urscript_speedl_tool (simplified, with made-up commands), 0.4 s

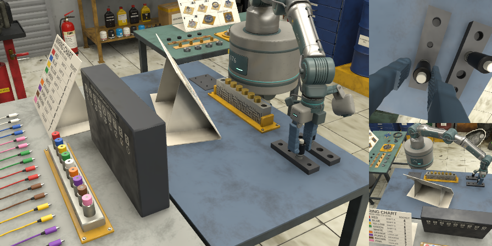R 360 666 1007, 0 100 1, 88 -1 48, 36. Base. Camera 726, -1 50 87, 100 2 0

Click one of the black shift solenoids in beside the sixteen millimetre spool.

speedl(in_tool([0.001, -0.002, -0.007, 0.00, 0.00, 0.00]), a=5)
rq_move(254)
set_base([0.000, 0.000, 0.000])
